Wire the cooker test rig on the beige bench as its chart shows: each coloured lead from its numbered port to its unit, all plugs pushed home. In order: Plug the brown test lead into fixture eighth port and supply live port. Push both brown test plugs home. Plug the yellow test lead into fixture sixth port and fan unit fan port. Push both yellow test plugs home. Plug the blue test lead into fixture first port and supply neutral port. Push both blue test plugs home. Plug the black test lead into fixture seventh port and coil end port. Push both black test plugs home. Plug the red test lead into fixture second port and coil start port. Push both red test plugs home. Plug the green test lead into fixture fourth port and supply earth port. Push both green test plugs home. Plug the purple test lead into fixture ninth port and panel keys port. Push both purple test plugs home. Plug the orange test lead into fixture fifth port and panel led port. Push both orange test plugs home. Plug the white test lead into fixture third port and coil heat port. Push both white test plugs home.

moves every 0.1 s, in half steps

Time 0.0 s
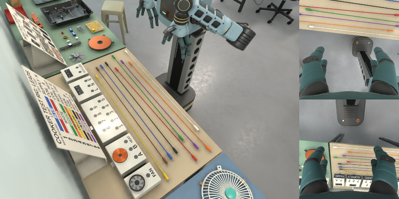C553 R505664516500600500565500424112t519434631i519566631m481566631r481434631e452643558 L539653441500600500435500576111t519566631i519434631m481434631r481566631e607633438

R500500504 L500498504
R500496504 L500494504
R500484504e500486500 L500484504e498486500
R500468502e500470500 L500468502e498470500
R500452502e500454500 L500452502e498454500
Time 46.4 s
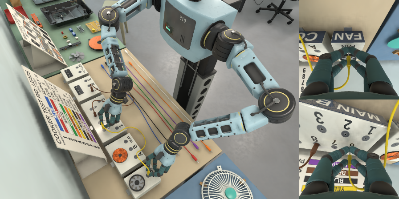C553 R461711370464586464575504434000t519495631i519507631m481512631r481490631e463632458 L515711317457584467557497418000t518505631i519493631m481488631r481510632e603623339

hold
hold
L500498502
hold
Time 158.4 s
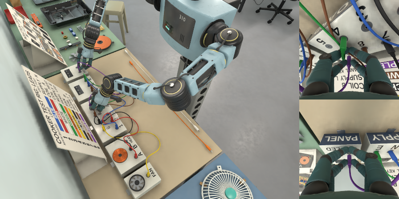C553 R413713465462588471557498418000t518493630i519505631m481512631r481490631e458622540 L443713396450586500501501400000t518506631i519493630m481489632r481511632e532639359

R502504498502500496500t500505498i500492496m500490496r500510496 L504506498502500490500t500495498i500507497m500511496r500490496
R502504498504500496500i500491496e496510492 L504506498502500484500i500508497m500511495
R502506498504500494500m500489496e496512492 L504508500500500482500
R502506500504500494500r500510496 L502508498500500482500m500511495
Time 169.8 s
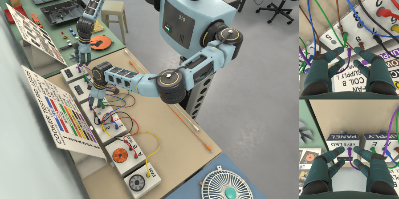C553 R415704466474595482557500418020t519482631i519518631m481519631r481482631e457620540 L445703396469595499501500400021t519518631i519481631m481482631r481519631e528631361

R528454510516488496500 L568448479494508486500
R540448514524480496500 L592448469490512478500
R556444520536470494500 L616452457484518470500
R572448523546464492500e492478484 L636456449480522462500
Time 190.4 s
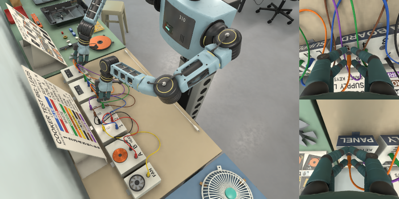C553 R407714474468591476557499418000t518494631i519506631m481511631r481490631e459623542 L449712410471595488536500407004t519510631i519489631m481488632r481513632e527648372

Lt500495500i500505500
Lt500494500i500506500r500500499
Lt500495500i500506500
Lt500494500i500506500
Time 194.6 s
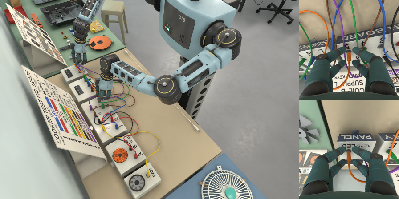C553 R406710473474595482557500418011t519486631i519514631m481514631r481486631e457621539 L449710410471595488536499407011t519514631i519487631m481486631r481515631e527648371

Rt500505500i500495500m500495500r500505500 Lt500496500i500506500m500505500r500496500
Rt500505500i500495500m500495500r500505500 Lt500496500i500506500m500505500r500496500
Rt500505500i500495500m500495500r500505500 Lt500496500i500506500m500505500r500496500
Rt500505500i500495500m500497500r500501500 Lt500496500i500506500m500505500r500498500
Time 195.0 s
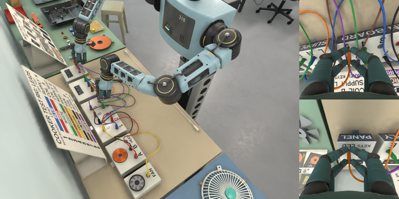C553 R406710473474595482557500418000t518492631i519508631m481510631r481490632e457621539 L449710410471595488536499407000t519510631i519493631m481490632r481511631e527648371

R504498500t500501499i500497498m500496498r500504498 Lt500496501i500506500m500501500r500501500
Rt500506496i500488493m500487493r500514493 Lt500495500i500506499m500501499
Rt500513492i500478486m500476486r500525486 L502500498t500494500i500505499
R502500502t500520488i500470480m500468479r500533479 L502502498t500493499
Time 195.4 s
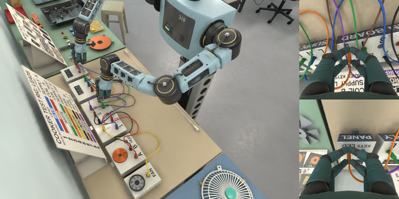C553 R406710473474595482557500418000t518494630i519505630m481508631r481491631e457621539 L449710410471595488536499407000t519507632i519495633m481490632r481512631e527648371

R502500502t500519489m500469480 Lt500495498i500509496m500507498r500494498
R502502502t500519490i500472482 L504504500t500492496i500514494m500512496r500489497
R502506500 L504508500i500515493r500489496
R502510500 L502512500
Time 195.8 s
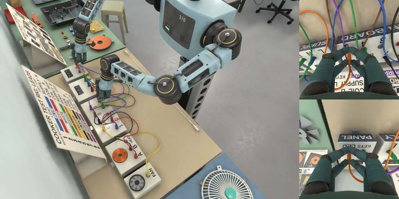C553 R406710473474595482557500418000t518495629i519505630m481508631r481492631e457621539 L449710410471595488536500407000t519506632i519495633m481491631r481511631e527648371

R502514500i500472481 L502516498
R502518500 L502520498502500498500
R502520500 L502522498r500491497
R502520500 L502522498
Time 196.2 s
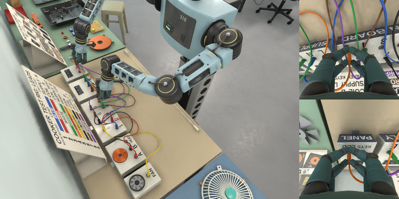C553 R406711473473595482557500418000t518495630i519505630m481508630r481492631e456621539 L449711410470595489535500406000t519506632i519495633m481491631r481510631e527648372

L502522496
R502514500
R504512500502502496500r500531480 L502512496500500498500
hold
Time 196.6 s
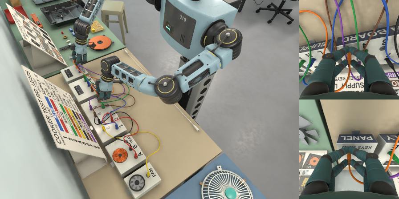C553 R406712473473595482557500418000t518495630i519505630m481508630r481492631e456622538 L449712410470595489535500406000t519506632i519495633m481491631r481510631e527649372

hold
hold
R502508502t500518490m500470481 L504508498i500513494m500510496
R502502502t500511493i500481488m500478487r500522487 L504502498t500497497i500507495m500506497r500495498
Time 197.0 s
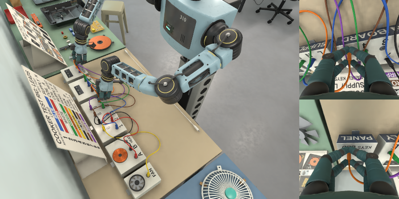C553 R406712473474595482557500418000t518495630i519505630m481508630r481492631e456622538 L449712410470595489535500406000t519506632i519495633m481491631r481510631e527649372

R502498502t500498499i500498497m500496496r500505496 L504498498t500506499i500496498m500497499r500502500
R504496502t500488501i500512501m500509500r500492500 L504494498t500511499i500488498m500491499r500507500
R504494502t500488502i500513502m500511501r500490501 Lt500511500i500487499m500491500r500508500
Rm500511502r500489502 Lt500507500i500490500m500491500r500508501
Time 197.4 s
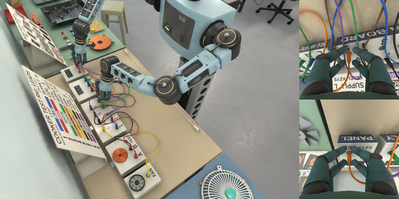C553 R406712473475595483557500418014t519484631i519514631m481516630r481485631e457622539 L449712410471595489535500406015t519517631i519485631m481484631r481516631e527649372

R504494500m500506501r500493501 Lm500496500r500504500
Ri500503500m500501500r500498500 Lm500499500r500501500
hold
hold
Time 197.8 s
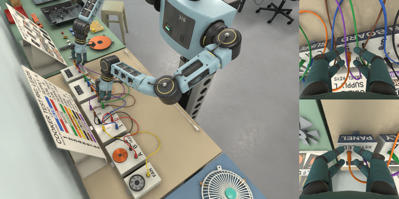C553 R406711473475595483557500418020t519482631i519518631m481519631r481481631e457622539 L449711410471595489535500406020t519518631i519482631m481481631r481519631e527648372

hold
R504492500 L504492500
R508482502 L508484502
R512470506 L514470504
R516460510 L520460506
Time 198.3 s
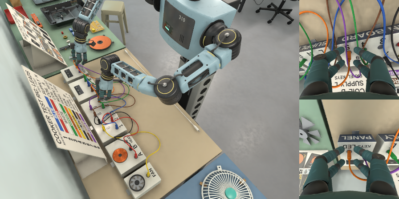C553 R406709473475595483557500418020t519482631i519518631m481518631r481481631e457621540 L450709410471595489535500406020t519518631i519482631m481481631r481519631e527648371

R516460510 L520458504
R516466508500498500500 L520462502
R516464508504496500500 L526458498498502496500e500478484
R520458510508492498500 L540452492496506490500
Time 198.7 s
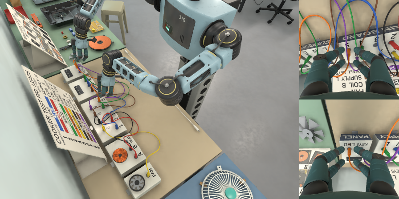C553 R409704475475595483557500418020t519482631i519518631m481518631r481481631e460620544 L453703411471595489535500406020t519518631i519482631m481481631r481519631e528646368

R532448520520484496500 L564446480494514480500
R546442530530474494500 L588444469490522470500
R564444540540464492500 L614448457488530458500
R578450547550458492500 L634454449484536450500
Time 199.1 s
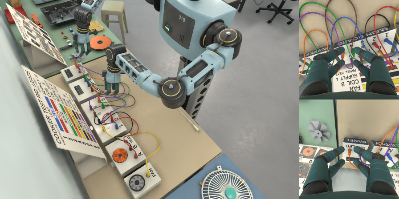C553 R415695479478597493567509426020t519482631i519518631m481518631r481481631e463619547 L465695407482598487525492404020t519518631i519482631m481481631r481519631e531641362

R588462555556452490500 L646464443482540444500e530462452
R592474559560450490500 L652472441480542440500e526436452
R594486559560450488500 L654482441480544438500e520410456
R596496559560450488500 L656490441480544438500e516396464
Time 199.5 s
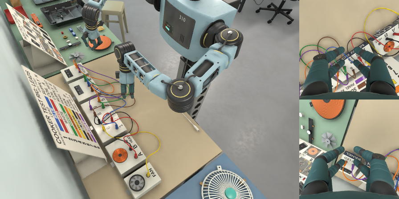C553 R428690489482597517584524451020t519482631i519518631m481518631r481481631e465619549 L488690398507597478498478402020t519518631i519482631m481481631r481519631e535632353

R598506559562450488500 L656500443480542436500e510398476
R596514557562448488500 L656506445480540436500e506412490
R594524555562448488500 L654514447480540436500e502432496
R590532551562448488500 L654520449480542438500e496454504
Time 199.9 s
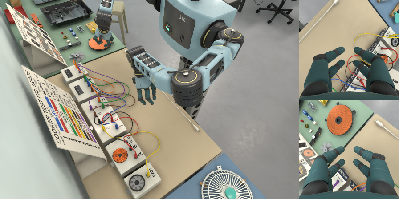C553 R443692499479588542594530486020t519482631i519518631m481518631r481481631e463620548 L513690390530588463468473409020t519518631i519482631m481481631r481519631e537618350

R584540545560450488500 L652528455480542438500e488484510
R578546539560450488500 L652536459480542438500
R582552541560450488500 L650546467480542438500
R588558545558450488500 L646554475480542438500
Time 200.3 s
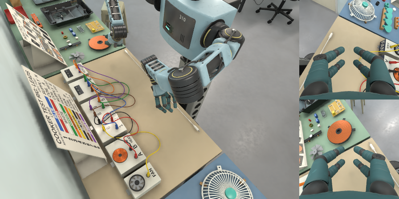C553 R456699506469572562595522521020t518482631i519518631m481518631r481481631e456623537 L537696383545570445440479423020t519518631i519482631m481481631r481519631e535618352

R588562545556450490500e455568384 L638562485482540442500
R582564543552454490500 L626568493484538446500
R570562537542462492500 L610572503486532456500
R558558530532472492500e497576414 L592570509490526466500
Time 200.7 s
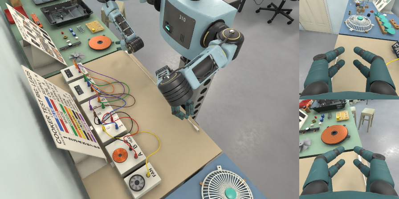C553 R468709514455554571586507550020t519482631i519518631m481518631r481481631e450635519 L557705381550549429421494439020t519518631i519482631m481481631r481519631e530632359

R546550524520482494500 L574564515494516478500
R536542520512490496500 L558554516
R526530516 L542542514
R518522510 L528530512500502498500
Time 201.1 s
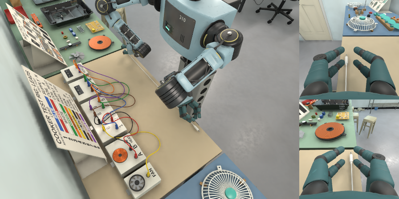C553 R474716517450548572582500557020t519482631i519518631m481518631r481481631e451644511 L567715383550542424416500445020t519518631i519482631m481481631r481519631e529645366

L516518508
R506506502
hold
hold
